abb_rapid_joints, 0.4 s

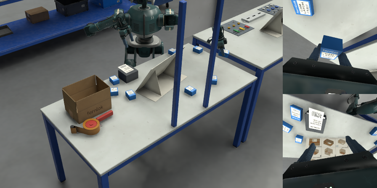R joints 92 42 -60 113 103 -100 6, 397 -110 269, 11 30 -95, -94 35 0, 100. L joints 108 83 -95 84 70 -100 73, 411 620 195, 6 35 -93, -97 23 3, 51. Torso joints 308. Base. Camera 2634 31 1468, -80 -2 -60, -2 100 -1
T_ROB_R: MoveAbsJ [92.1,41.6,-59.9,113.5,103.2,-99.6,6.0], vmax, fine, tool0;
T_ROB_R: g_MoveTo 99.8;
T_ROB_L: MoveAbsJ [108.4,82.5,-95.1,84.0,69.9,-99.8,73.4], vmax, fine, tool0;
T_ROB_L: g_MoveTo 51.5;
Set_torso [307.5];
Set_base [0.0,0.0,0.0];

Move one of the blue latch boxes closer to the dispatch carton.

T_ROB_R: MoveAbsJ [92.1,41.6,-60.0,113.5,103.2,-99.6,6.0], vmax, fine, tool0;
T_ROB_L: MoveAbsJ [112.3,84.9,-85.6,98.4,85.6,-102.9,68.4], vmax, fine, tool0;
T_ROB_L: g_MoveTo 39.8;
Set_base [0.1,-0.1,0.0];
